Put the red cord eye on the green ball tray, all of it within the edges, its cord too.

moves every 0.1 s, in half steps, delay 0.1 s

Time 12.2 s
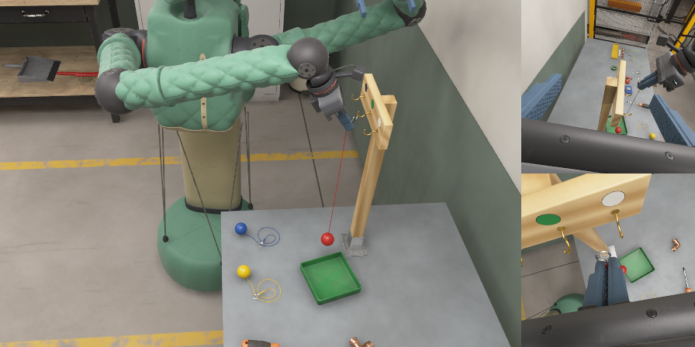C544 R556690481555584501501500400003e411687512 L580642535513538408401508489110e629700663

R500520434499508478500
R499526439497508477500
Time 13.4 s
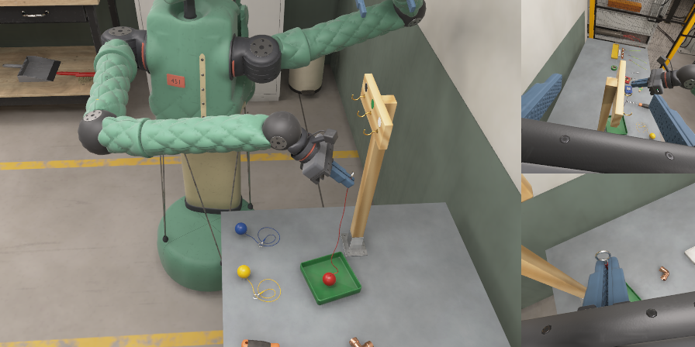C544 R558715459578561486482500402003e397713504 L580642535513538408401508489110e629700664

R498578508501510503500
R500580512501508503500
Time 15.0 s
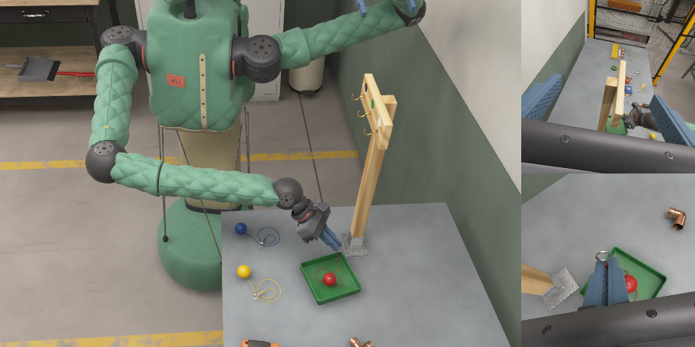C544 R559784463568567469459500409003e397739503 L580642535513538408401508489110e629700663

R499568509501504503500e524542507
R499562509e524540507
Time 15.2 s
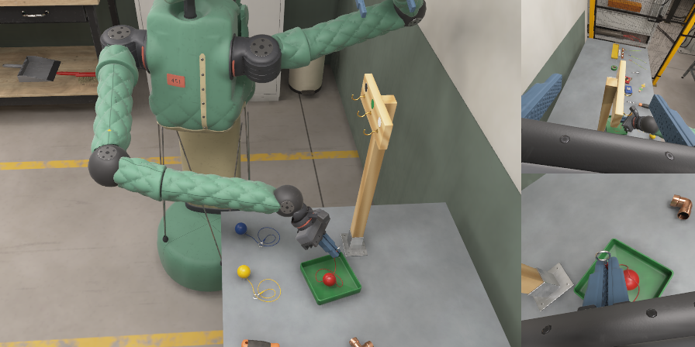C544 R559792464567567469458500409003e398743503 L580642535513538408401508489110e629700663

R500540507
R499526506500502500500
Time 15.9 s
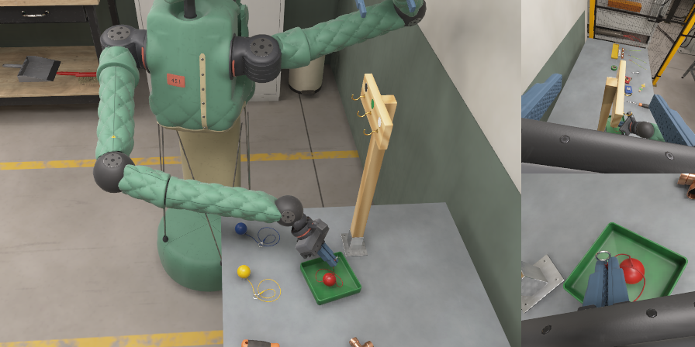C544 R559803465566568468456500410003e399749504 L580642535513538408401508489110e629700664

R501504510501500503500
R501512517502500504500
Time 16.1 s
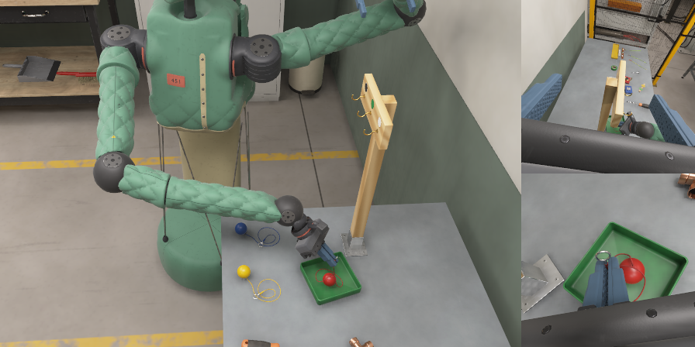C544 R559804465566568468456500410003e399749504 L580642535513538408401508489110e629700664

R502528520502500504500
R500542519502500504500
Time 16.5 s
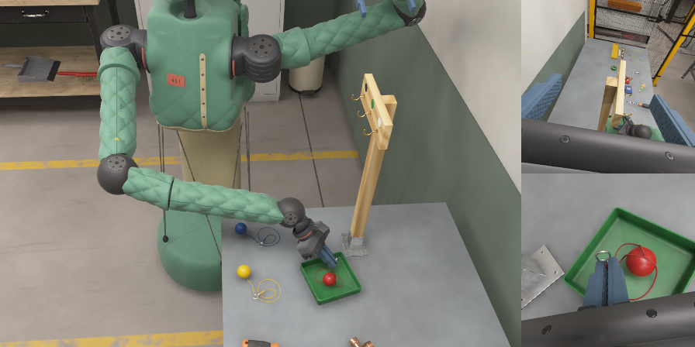C544 R560811469563571469456500410003e401752505 L580642535513538408401508489110e629700663

R498528503501500503500e520512505
R498514503
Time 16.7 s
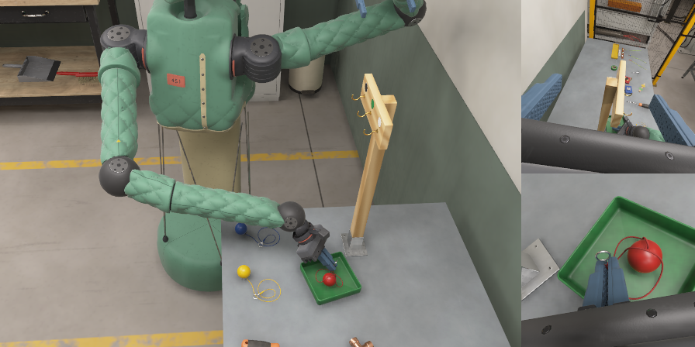C544 R560815469563572470457500410003e402755506 L580642535513538408401508489110e629700663

R498504503
hold
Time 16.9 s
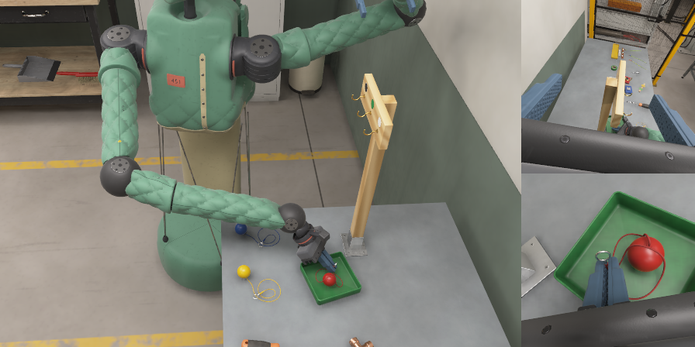C544 R560817469562572470457500410003e403755506 L580642535513538408401508489110e629700663

hold
hold
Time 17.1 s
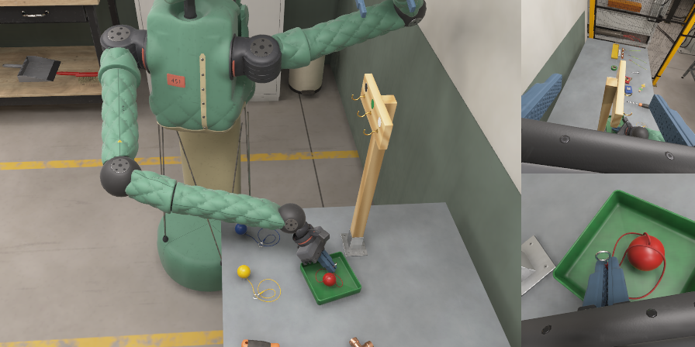C544 R560817469562572470457500410003e402755506 L580642535513538408401508489110e629700663

R496496502500500500515
hold
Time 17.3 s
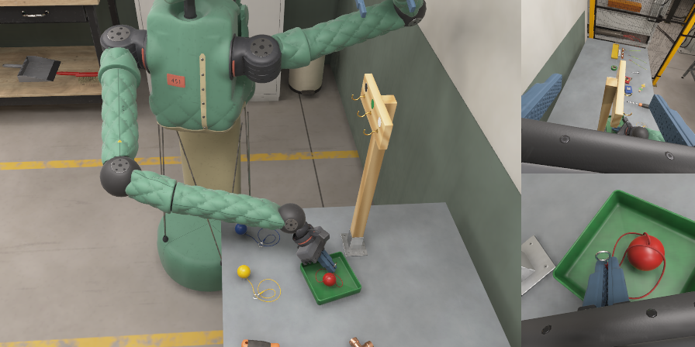C544 R560817469562572470457500410003e402755506 L580642535513538408401508489110e629700663

R496490502
R492482505498500499514
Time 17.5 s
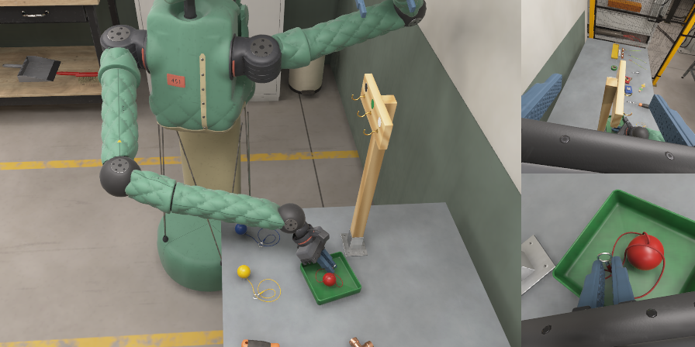C544 R560817469562572470457500410018e402755506 L580642535513538408401508489110e629700663

R486466508
R480452509500500500516
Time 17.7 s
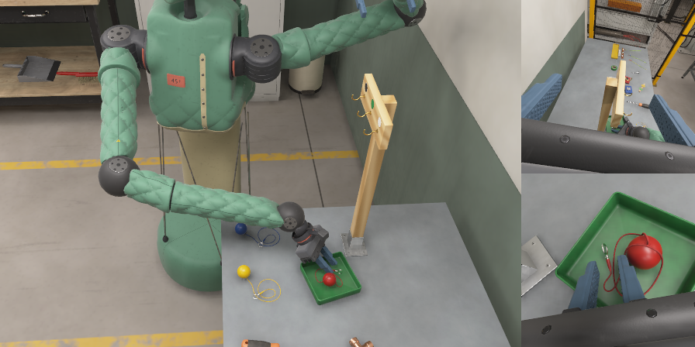C544 R559815470563572470457500410025e402754505 L580642535513538408401508489110e629700663

R476434513
R471424518500500500512e477456491
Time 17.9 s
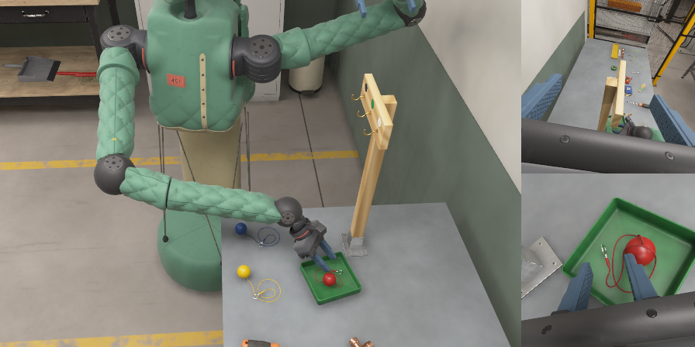C544 R557809470563572470457500410041e399752505 L580642535513538408401508489110e629700663

R465418519
R466416517500500500507
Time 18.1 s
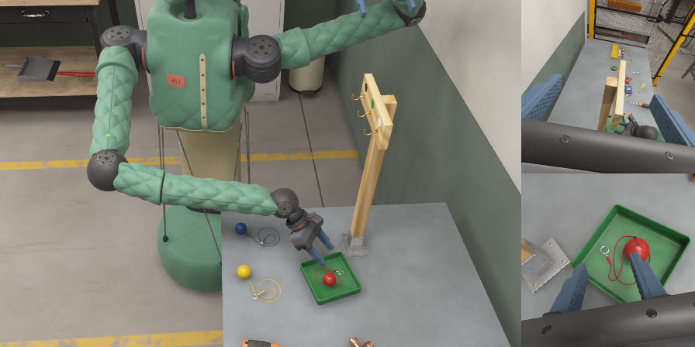C544 R554801472563572469456500410053e395747504 L580642535513538408401508489110e629700663

R466416517
R469420517
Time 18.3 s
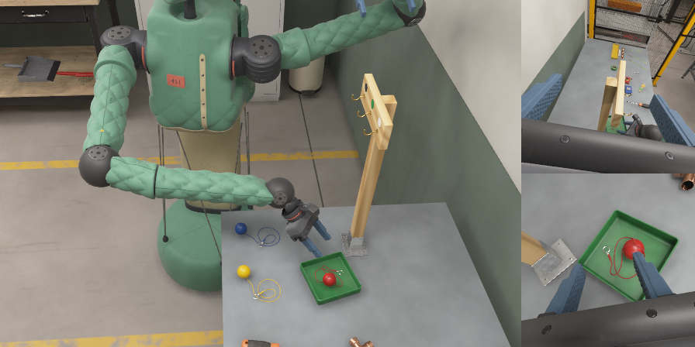C544 R550793474562572469456500410060e391742503 L580642535513538408401508489110e629700663

R476440513
R485462510e498478499
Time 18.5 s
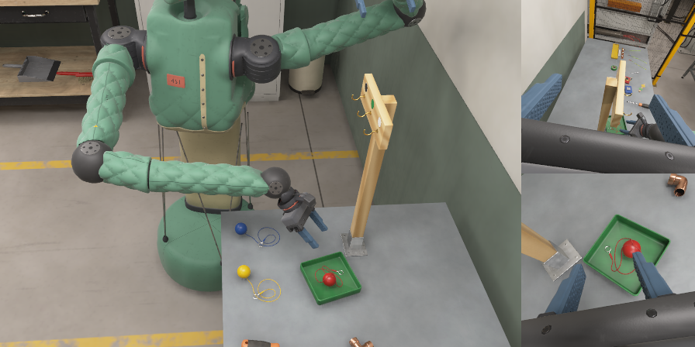C544 R547785475563572469456500410060e388738502 L580642535513538408401508489110e629700663

R493480508
hold
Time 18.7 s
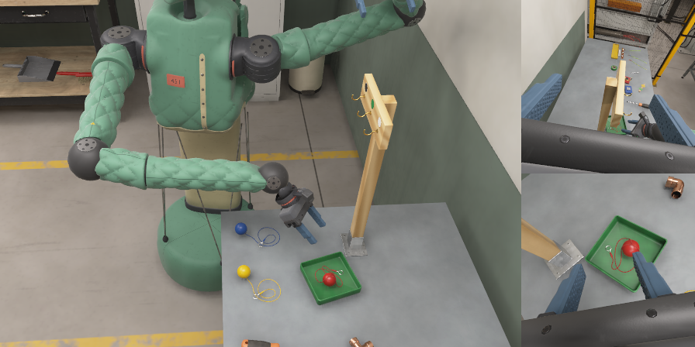C544 R546782476562572469456500410060e386735502 L580642535513538408401508489110e629700663

hold
hold
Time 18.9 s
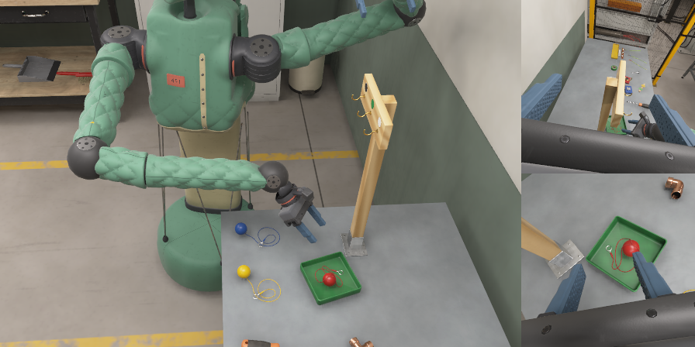C544 R546782476562572470456500410060e386734502 L580642535513538408401508489110e629700663

hold
hold
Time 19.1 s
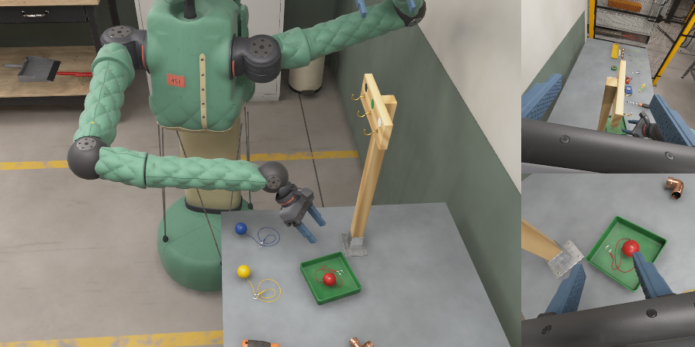C544 R546782476562572470456500410060e386734502 L580642535513538408401508489110e629700663

hold
hold
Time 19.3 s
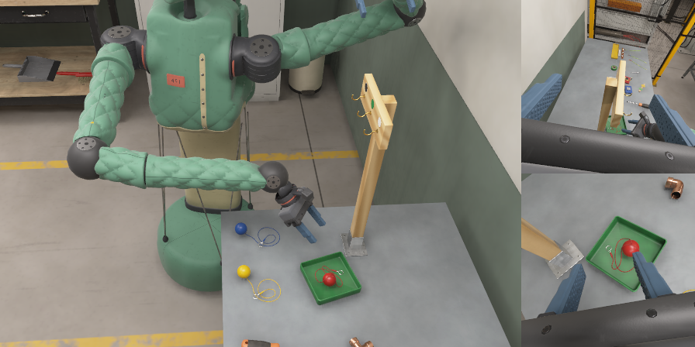C544 R546782476562572470456500410060e386734502 L579642535513538408401508489110e629700663

hold
hold
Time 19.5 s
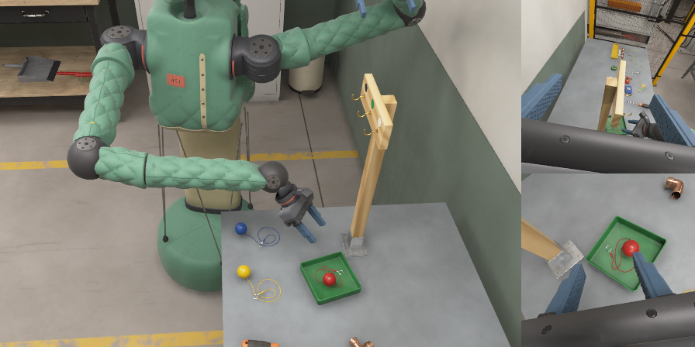C544 R546782476562572470456500410060e386734502 L580642535513538408401508489110e629700663

done
